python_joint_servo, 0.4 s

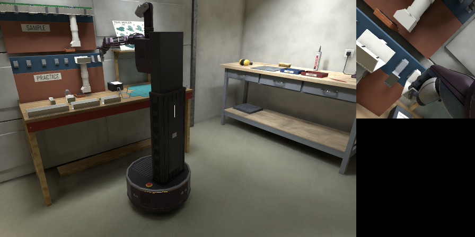R joints 101 14 -107 60 50 -62 80, 731 -83 1074, 33 -9 -94, 89 -29 34, 1, tips 12 30 104, 20 43 106, 5 44 105, -8 36 47, -18 35 42. Torso joints 671. Base. Camera -1097 1161 1301, 57 -74 -36, -79 -61 1
arm.servo_j([1.762, 0.241, -1.870, 1.044, 0.878, -1.073, 1.403])
arm.gripper.move(0.001)
arm.move_thumb(0.012, 0.030, 0.104)
arm.move_index(0.020, 0.043, 0.106)
arm.move_middle(0.005, 0.044, 0.105)
arm.move_ring(-0.008, 0.036, 0.047)
arm.move_little(-0.018, 0.035, 0.042)
torso.move(0.671)
base.move(0.000, 0.000, 0.000)

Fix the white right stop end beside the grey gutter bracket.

arm.servo_j([1.763, 0.238, -1.868, 1.040, 0.881, -1.075, 1.400])
arm.gripper.move(0.031)
arm.move_thumb(0.013, 0.019, 0.105)
arm.move_index(0.020, 0.062, 0.104)
arm.move_middle(0.005, 0.058, 0.106)
arm.move_ring(-0.008, 0.034, 0.052)
arm.move_little(-0.018, 0.034, 0.047)
